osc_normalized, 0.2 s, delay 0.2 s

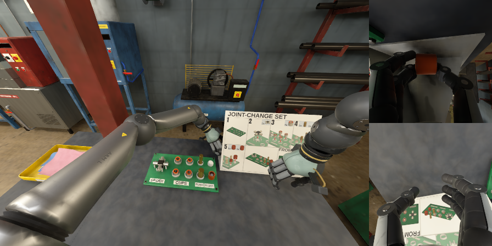R 395 -326 131, 0 0 -100, 13 99 0, 42, tips 0 -30 145, 23 29 147, 0 29 146, -23 29 147. L 624 -175 27, -25 -70 -67, 94 -33 0, 16, tips 0 14 146, 23 -35 146, 0 -20 148, -23 -34 146. Base. Head 6 37. Camera 142 6 560, 79 8 -61, 10 -100 0

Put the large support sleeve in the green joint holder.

[0.000, 0.000, 0.000, 0.000, 0.000, 0.000, 0.33, 0.000, 0.000, 0.000, 0.000, 0.000, 0.000, 0.000, 0.000, 0.000, 0.000, 0.000, 0.000, 0.032, 0.086, 0.010, 0.000, 0.000, 0.000, 0.98, 0.000, 0.000, 0.000, 0.000, 0.000, 0.000, 0.000, 0.000, 0.000, 0.000, 0.000, 0.000, 0.000, 0.000, 0.000, 0.000, 0.000]
